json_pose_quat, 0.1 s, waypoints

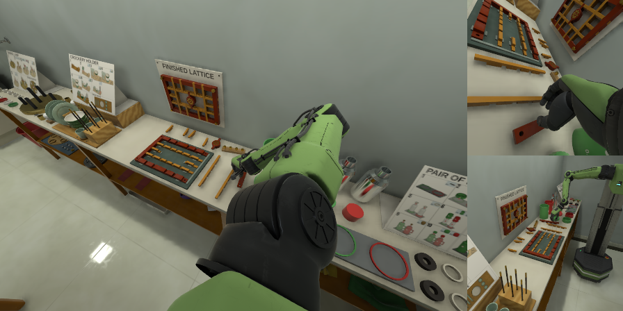R 279 -550 55, -3 -9 -100, 77 -64 3, 22, tips 15 28 124, 23 65 125, 6 66 125, -10 40 66. Base. Head -65 48. Camera 83 -72 756, 28 -61 -74, -91 -42 0
{"arm": {"position": [0.279, -0.550, 0.055], "rotation": [0.033, 0.904, 0.425, -0.034], "gripper": 0.022, "thumb": [0.015, 0.028, 0.124], "index": [0.023, 0.065, 0.125], "middle": [0.006, 0.066, 0.125], "ring": [-0.010, 0.040, 0.066]}, "base": [0.000, 0.000, 0.000], "head": [-1.134, 0.837]}

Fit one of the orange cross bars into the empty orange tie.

{"arm": {"position": [0.313, -0.535, 0.062], "rotation": [0.005, 0.789, 0.615, -0.013], "gripper": 0.021, "thumb": [0.015, 0.029, 0.123], "middle": [0.007, 0.065, 0.125], "ring": [-0.010, 0.039, 0.065]}, "base": [-0.001, 0.000, 0.000], "head": [-1.131, 0.838]}
